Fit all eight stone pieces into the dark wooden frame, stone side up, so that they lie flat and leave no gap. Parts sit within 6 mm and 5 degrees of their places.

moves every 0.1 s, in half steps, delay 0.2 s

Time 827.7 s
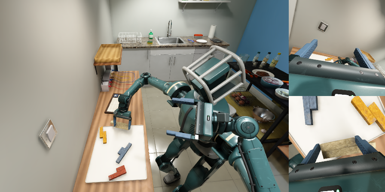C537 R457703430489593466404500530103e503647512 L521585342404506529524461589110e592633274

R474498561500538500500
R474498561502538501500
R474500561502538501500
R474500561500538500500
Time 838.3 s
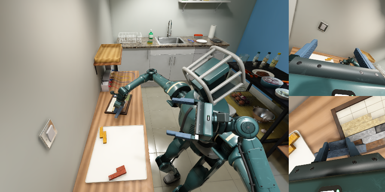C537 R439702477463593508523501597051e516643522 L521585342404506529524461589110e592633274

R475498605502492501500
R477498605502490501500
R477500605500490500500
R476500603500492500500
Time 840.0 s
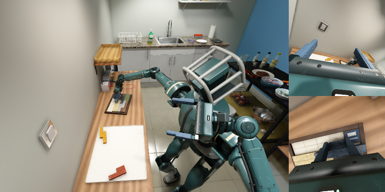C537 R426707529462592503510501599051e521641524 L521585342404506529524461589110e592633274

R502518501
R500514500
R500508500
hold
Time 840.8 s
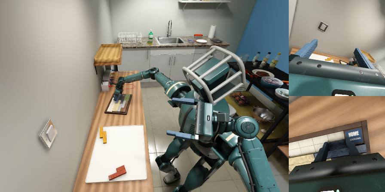C537 R426714529462592502509501600051e519642524 L521585342404506529524461589110e592633274

hold
hold
hold
R500486500
R500470496500500500483
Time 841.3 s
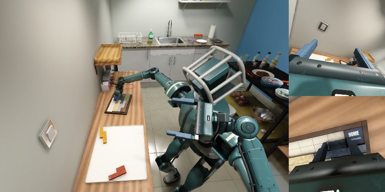C537 R427714529462592502509501600058e519642524 L521585342404506529524461589110e592633274

R502460479
R507458457500498500500
R511466429500496500500
R515480404500494500500
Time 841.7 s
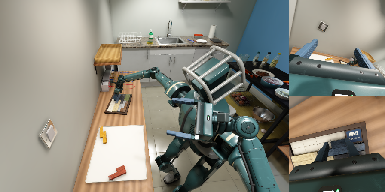C537 R427708527462592502509501600044e521641524 L521585342404506529524461589110e592633274

R517492394500492500500
R516496392500490500500
R516500392500490500500
R516502392500490500500
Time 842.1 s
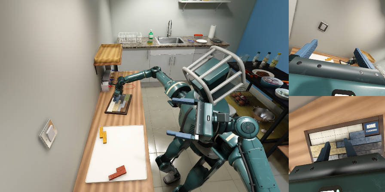C537 R429703511461592501506501600041e523640525 L521585342404506529524461589110e592633274

R518502392498490499500
R518500392498490499500
R518500392500490500500
R517502390500490500500e455508474 Le499500502
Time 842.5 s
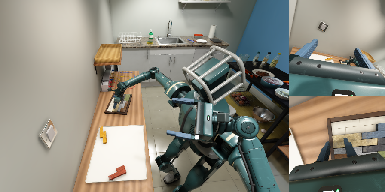C537 R434703484461592498497501600041e519642523 L521585342404506529524461589110e592633274

R516500392500490500500
R516498392500490500500
R518504392500490500500
R518502392500490500500e444512452
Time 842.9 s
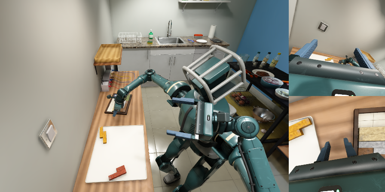C537 R438703460461592495490501599041e509644518 L521585342404506529524461589110e591633274

R518500392498490499500e442508443
R516498392498490499500
R518500392500490500500
R518500392499490502500
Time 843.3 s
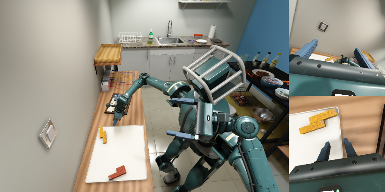C537 R442703436462592492483501598041e497647507 L521585342404506529524461589110e591633274

R518500392499490502500
R518500392500490500500
R519500390500490500500e461504414
R519500390500490500500
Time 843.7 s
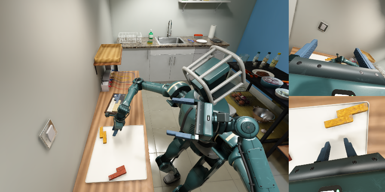C537 R445703416462592490476501597041e486650491 L521585342404506529524461589110e591633274

R518500392500490500500
R518500392497490501500
R518500392497490501500
R518500392500490500500
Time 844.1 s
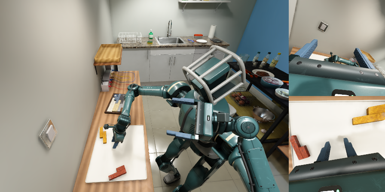C537 R450703389463592487468500595041e478652471 L521585342404506529524461589110e591633274

R518498392500490500500
R518500397499492502500
R515502409
R512504427497496501500
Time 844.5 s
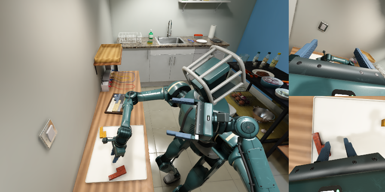C537 R453703365465592484461501592041e477653449 L521585342404506529524461589110e591633274

R507510453
R504514476
R502510490500500500500
hold
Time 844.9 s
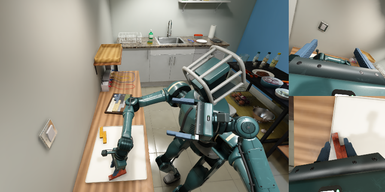C537 R456704350464592482458501591041e479654434 L521585342404506529524461589110e591633274

hold
hold
R501510503
R500522504
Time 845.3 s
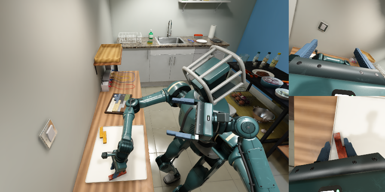C537 R456706348464592482458501591041e480654432 L521585342404506529524461589110e591633274

R498534504
R499538502e503512499
R500530500e502506501
R501518498
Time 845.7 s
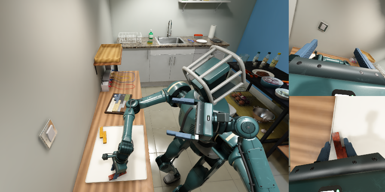C537 R456711349464592483459501591041e480656433 L521585342404506529524461589110e591633274

hold
R500502500
R500500500500500500474
hold
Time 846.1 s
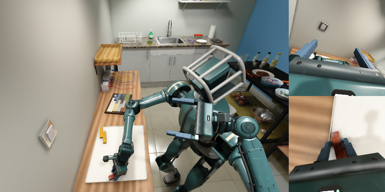C537 R456714348464592482458501591041e480658433 L521585342404506529524461589110e591633274

hold
hold
hold
hold
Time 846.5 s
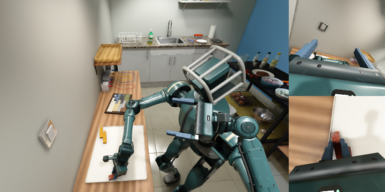C537 R456714348464592482459501591022e480658433 L521585342404506529524461589110e591633274

hold
R500500500500500500490
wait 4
R500486500
R499470502
R496454514500502500500
R492450534500506500500
R482462562501516498500
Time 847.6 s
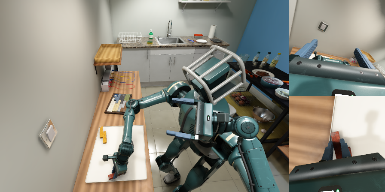C537 R456712348464592482458501591022e480656433 L521585342404506529524461589110e591633274

R476476586501528498500
R474488596500536500500
R475494594502538501500
R476500592503538499500
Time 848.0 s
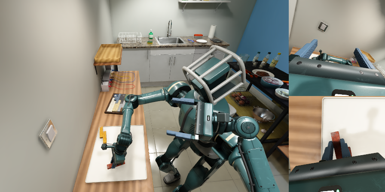C537 R453703361463592487470502595022e477652443 L521585342404506529524461589110e591633274

R476500592500538500500
R478500593500538500500
R479500591500538500500
R479500591503538499500
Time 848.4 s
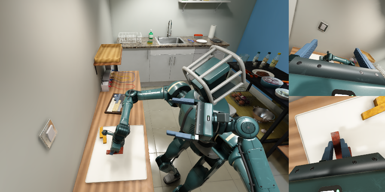C537 R448703379461592496494501600022e476652457 L521585342404506529524461589110e591633274

R476498592503538499500
R478498593500540500500
R479500591500540500500e512490553
R479500591500538500500 Le507498499
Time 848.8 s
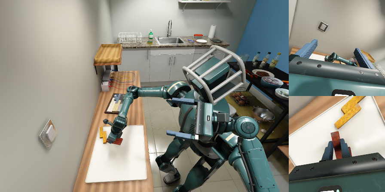C537 R442703402462592509527501596022e478652470 L521585342404506529524461589110e591633274

R479498591500538500500
R480498592500538500500
R480500592503538499500
R479500591501538498500
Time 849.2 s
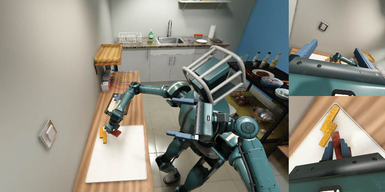C537 R438703422466592520554502584022e481651482 L521585342404506529524461589110e592633274

R479500589500538500500
R480498592502538501500
R481498590502538501500
R479500589500538500500
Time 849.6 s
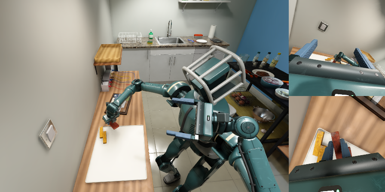C537 R434703439473592528573501568022e486650491 L521585342404506529524461589110e592633274

R481500590500538500500
R481498590500538500500
R482498588500538500500
R480500587500538500500
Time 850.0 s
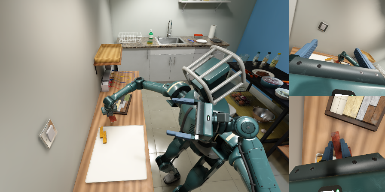C537 R429703462483592535591501540022e489650497 L521585342404506529524461589110e592633274

R481500590502538501500
R481498590502538501500
R481500590500536500500
R481508581499526502500
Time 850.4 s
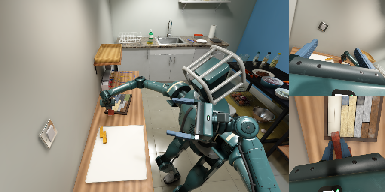C537 R424703481495592538599501512022e491649500 L521585342404506529524461589110e592633274

R484516569501516503500
R490520544
R494518519500502500500
R498512506
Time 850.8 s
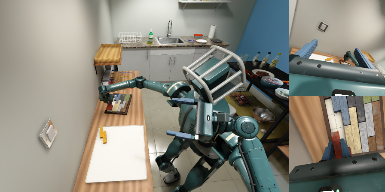C537 R420705499502592538600501491022e491650499 L521585342404506529524461589110e592633274

hold
hold
R500498500
R500500500
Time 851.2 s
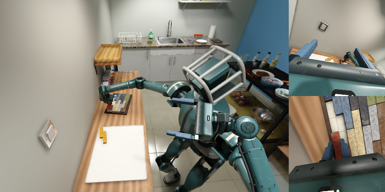C537 R420708502503592538600501490022e491651499 L521585342404506529524461589110e592633274

R500506500
R498516499
R498520499e498502495
R500520500e499500497
R501518498
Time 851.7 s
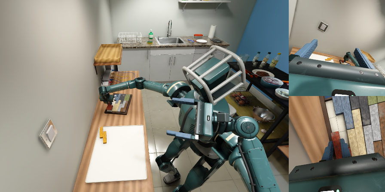C537 R419709502502592538600501490022e491651499 L521585342404506529524461589110e592633274

R501516498
R500508500
hold
hold
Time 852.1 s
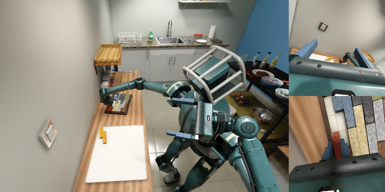C537 R419713502503592538600501490022e490652498 L521585342404506529524461589110e592633274

R500500500500498500510
R500500500500498500508
R500500500500500500500
hold
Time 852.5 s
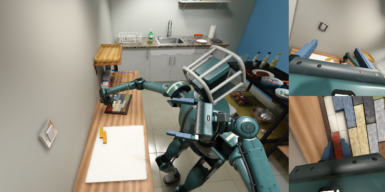C537 R419714502502592538600501491025e490652498 L521585342404506529524461589110e592633274

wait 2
R500486500
R500470496500500500535
R501460478497498501500
R503460453494494499500
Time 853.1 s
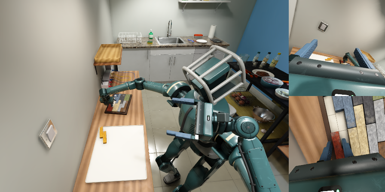C537 R419713502502592538600501491030e490652498 L521585342404506529524461589110e592633274

R503472423489490500500
R501486396485488500500
R501494385483486499500
R503500382480486500500
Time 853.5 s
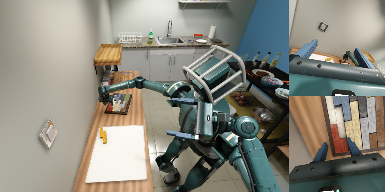C537 R420705495501594535600501494056e490649498 L521585342404506529524461589110e592633274

R505502382481486498500
R504502384481484498500
R504502384481484498500
R505502382482486497500
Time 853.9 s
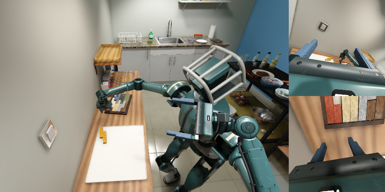C537 R420704466498598521600501506065e487651492 L521585342404506529524461589110e592633274

R505502382482486497500e478504449
R505500387484486497500e479500447
R506500400486488498500
R505502417490490498500
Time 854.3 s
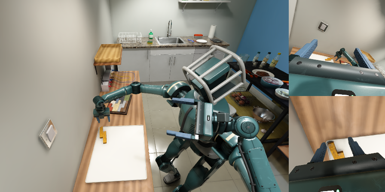C537 R421704444498600509599501516065e482652482 L521585342404506529524461589110e592633274

R501506446494494499500
R500506470
R501506487
hold
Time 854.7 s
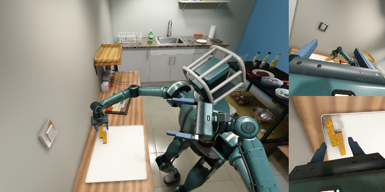C537 R422705423499600500597501524065e479653473 L521585342404506529524461589110e592633274

hold
hold
hold
R499510502
R499522502500502500500
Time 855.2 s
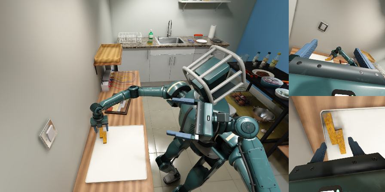C537 R423706421499600499597501524065e479653472 L521585342404506529524461589110e592633274

R500534500
R500536500
R500530500
R500518500
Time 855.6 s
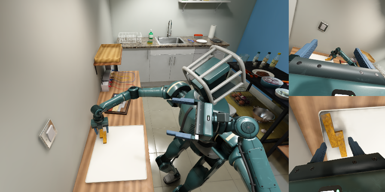C537 R422710421499600499597501523065e479655472 L521585342404506529524461589110e592633274

R500508500
hold
hold
R500500500500500500474
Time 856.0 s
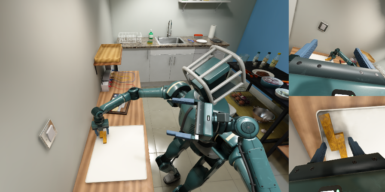C537 R422714421499600499597501523065e479657471 L521585342404506529524461589110e592633274

hold
hold
hold
hold
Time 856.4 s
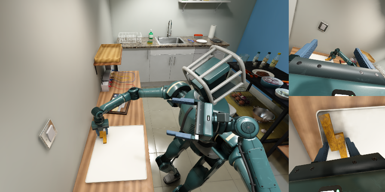C537 R422714421499600499597501523047e479657471 L521585342404506529524461589110e592633274

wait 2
R500500500501500498490
hold
R500500500500500500500
hold
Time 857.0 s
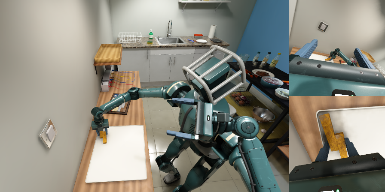C537 R422714421499600499597501523047e479657471 L521585342404506529524461589110e592633274

hold
hold
R500486500
R499470502
R500456511
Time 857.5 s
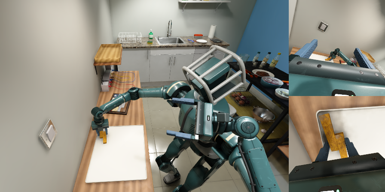C537 R422714421499600499597501523047e479657471 L521585342404506529524461589110e592633274

R501450529500502500500
R500460561500506500500
R501474590500510500500
R501486605498512499500
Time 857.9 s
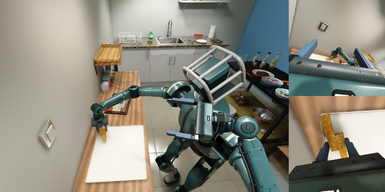C537 R422706424499600499597501523047e479654474 L521585342404506529524461589110e592633274

R502494607500512500500
R504498608500512500500
R504500608501512498500
R501498609501510498500
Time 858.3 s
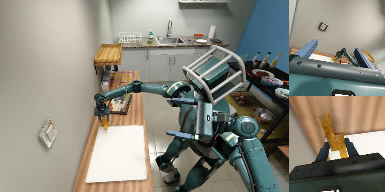C537 R422703443499600499599501516047e485652489 L521585342404506529524461589110e592633274

R501498609500510500500
R501500609502512501500
R501500609502512501500
R502498607500512500500
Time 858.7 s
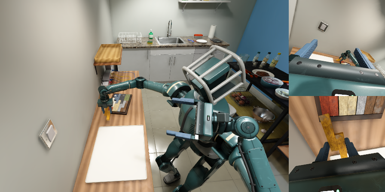C537 R423703470499600499600501507047e492650501 L521585342404506529524461589110e592633274

R502498607500512500500
R502498607500512500500
R503500606502512501500
R503508590502508501500
